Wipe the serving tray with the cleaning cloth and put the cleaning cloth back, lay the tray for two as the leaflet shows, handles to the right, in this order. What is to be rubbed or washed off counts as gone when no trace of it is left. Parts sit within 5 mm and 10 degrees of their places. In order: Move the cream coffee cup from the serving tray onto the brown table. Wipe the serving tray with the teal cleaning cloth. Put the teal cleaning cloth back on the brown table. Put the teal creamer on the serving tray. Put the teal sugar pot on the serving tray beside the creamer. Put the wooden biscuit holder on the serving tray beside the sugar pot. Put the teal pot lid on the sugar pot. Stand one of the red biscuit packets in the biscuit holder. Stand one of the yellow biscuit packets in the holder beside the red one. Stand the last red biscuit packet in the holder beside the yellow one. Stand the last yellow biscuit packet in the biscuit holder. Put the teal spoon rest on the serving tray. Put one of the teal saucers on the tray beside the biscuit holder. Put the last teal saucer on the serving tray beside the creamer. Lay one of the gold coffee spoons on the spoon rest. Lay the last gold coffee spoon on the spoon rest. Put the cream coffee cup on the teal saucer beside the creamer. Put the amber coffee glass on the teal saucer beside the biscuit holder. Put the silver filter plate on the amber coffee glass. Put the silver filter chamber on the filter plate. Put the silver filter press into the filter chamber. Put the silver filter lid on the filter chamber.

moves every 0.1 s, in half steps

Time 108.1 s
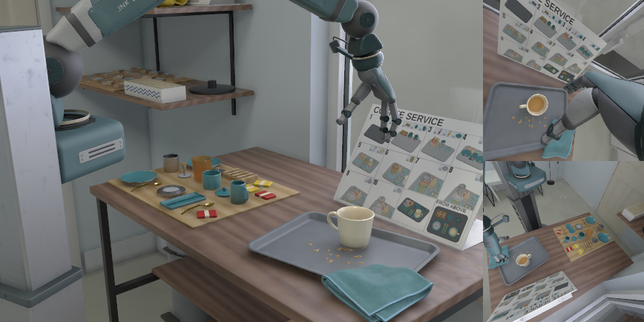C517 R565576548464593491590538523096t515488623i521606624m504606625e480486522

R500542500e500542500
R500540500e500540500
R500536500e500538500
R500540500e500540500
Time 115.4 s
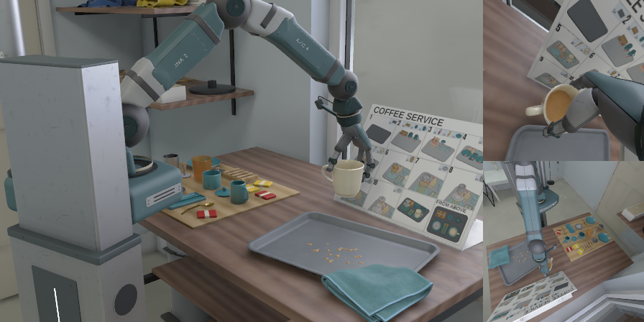C517 R565618597465593485585538536085t516497624i521599626m504596626e492510563

hold
hold
hold
Rt501539498i499487502
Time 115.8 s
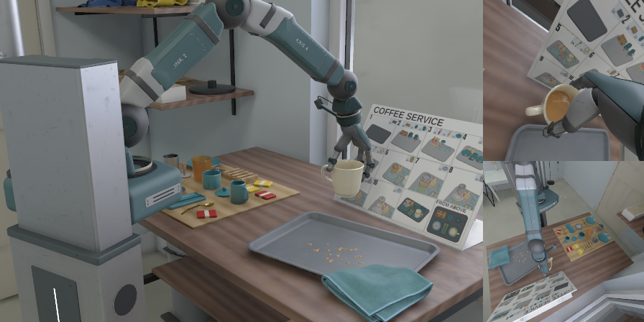C517 R565618597465593485585538536085t516497624i521599626m504596626e492510563

hold
R500486503501504501500
R499468507503512503500
R496464513504520504500
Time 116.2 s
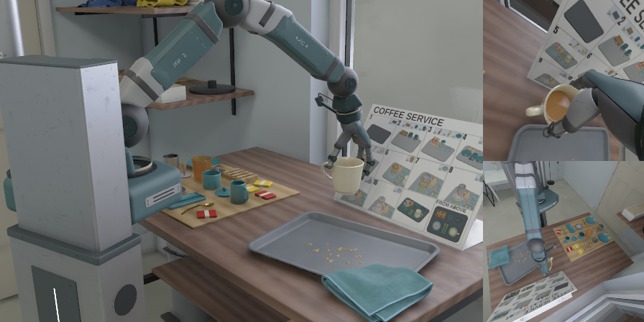C517 R565615598464592487586538533085t516497624i521599626m504596626e491509562

R495472517504528507500
R495480523505532510500
R495486526505536510500
R494492524505538510500
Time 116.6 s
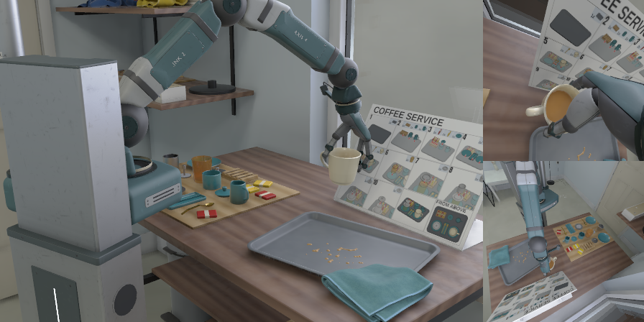C517 R564611603457590500589543515085t516497624i521599626m504596626e490509564

R492494523505538510500
R492498523505536510500
R494498524503536508500
R494500524503538508500
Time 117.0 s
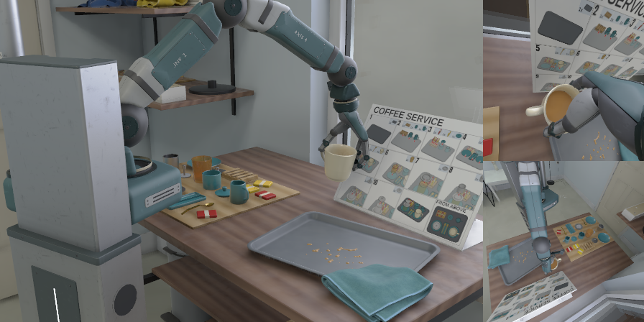C517 R562610608453587513588548495085t516497624i521599626m504596626e490510566

R491498524503538508500
R491498524503538508500
R492498526502538507500
R492498526502538507500
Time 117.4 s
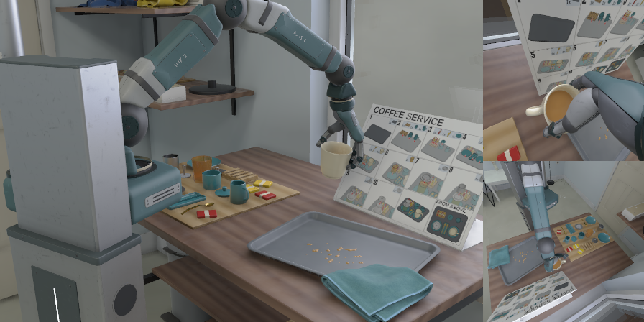C517 R561610614454584530579554470085t516498624i521599626m504596626e490511568

R491498524500536508500
R490498526500536508500
R490500526499538507500
R490500526499538507500
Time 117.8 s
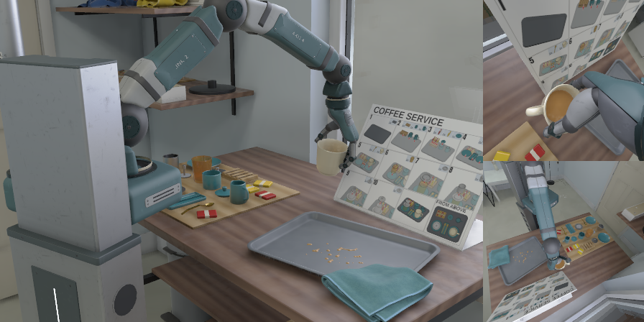C517 R559610620458581540566558453085t516498624i521599626m504596626e490512571

R490498526499538507500i499488502
R491496527499538507500
R491498527497538506500
R488500527497538506500
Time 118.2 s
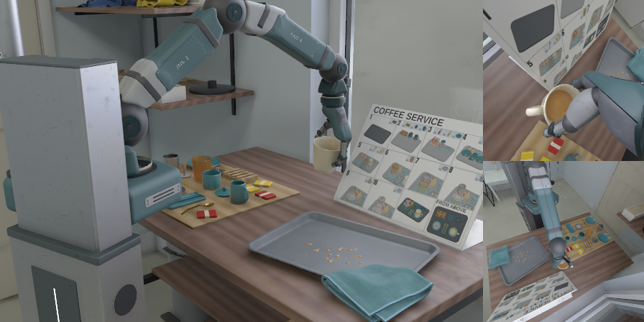C517 R557610625467580550548560436085t516498624i521599626m504596626e489514574

R488498527496538507500
R490496529495536506500
R490498529496536504500
R487498529496538504500
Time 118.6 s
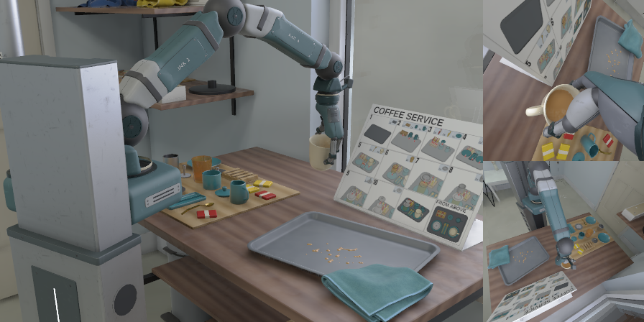C517 R555610633479580556523559423085t516498624i521599626m504596626e489516577

R488498527493538504500
R490496529493538504500
R490498529493538504500
R488498530492536503500
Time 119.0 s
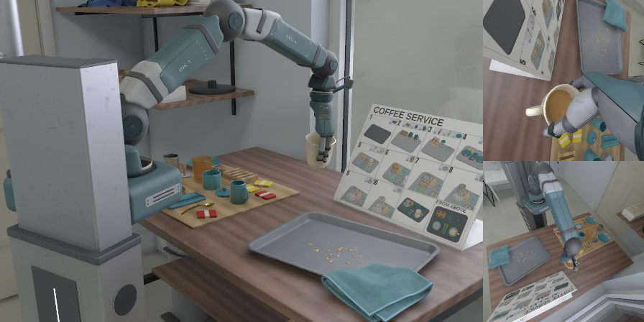C517 R554610639493583556498556417085t516498624i521599626m504596626e489519582

R488496530493536502500
R488498530493538502500t501540498i499489502
R488500530490538502500
R490504531490536502500
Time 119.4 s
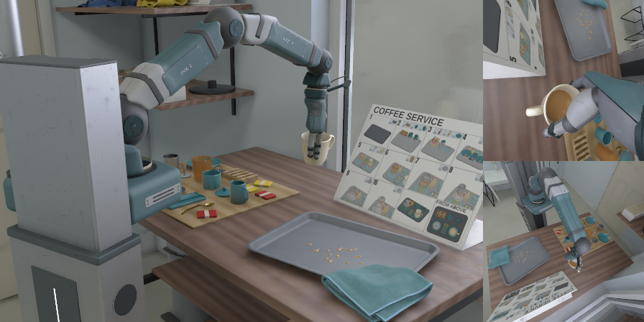C517 R552610645506586551475550417085t515498624i521599626m504596626e488524587

R490510531492536500500
R488520530490536499500
R490532529490534499500
R492544523492528500500
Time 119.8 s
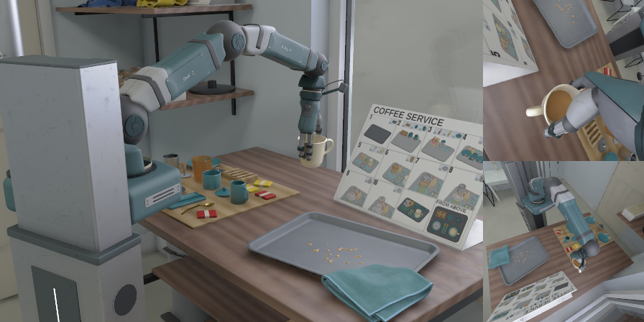C517 R550615651518589541454545423085t515498624i521599626m504596626e489533593

R495552514494518500500
R496542507497510500500
R500524503
R500510500
